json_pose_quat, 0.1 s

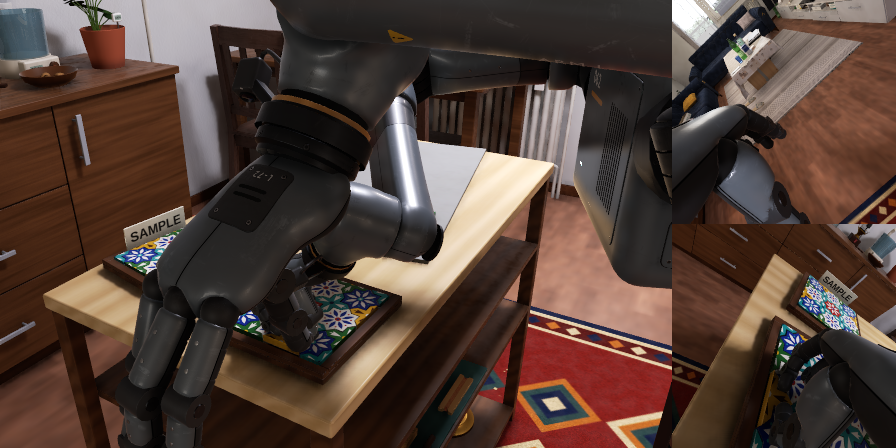R 493 82 807, 0 2 -100, 83 -56 -1, 4, tips 17 30 108, 25 57 109, 6 45 64, -14 43 56. L 429 443 1042, 0 1 -100, -49 -87 0, 96, tips 17 13 122, 29 -106 123, 6 -107 125, -18 -107 121. Base. Camera 315 716 1285, 16 -89 -44, -99 -17 -1
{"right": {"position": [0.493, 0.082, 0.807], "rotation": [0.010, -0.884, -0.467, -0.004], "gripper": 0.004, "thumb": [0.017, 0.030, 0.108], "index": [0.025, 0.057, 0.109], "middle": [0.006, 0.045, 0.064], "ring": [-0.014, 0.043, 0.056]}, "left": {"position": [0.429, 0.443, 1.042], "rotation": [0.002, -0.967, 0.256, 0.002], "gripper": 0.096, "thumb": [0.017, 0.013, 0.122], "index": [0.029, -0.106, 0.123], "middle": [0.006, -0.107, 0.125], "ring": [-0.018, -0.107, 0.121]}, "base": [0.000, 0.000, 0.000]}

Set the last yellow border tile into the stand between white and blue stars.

{"right": {"position": [0.492, 0.081, 0.804], "rotation": [0.012, -0.884, -0.467, 0.000], "gripper": 0.000, "thumb": [0.018, 0.037, 0.105], "index": [0.024, 0.050, 0.105]}}
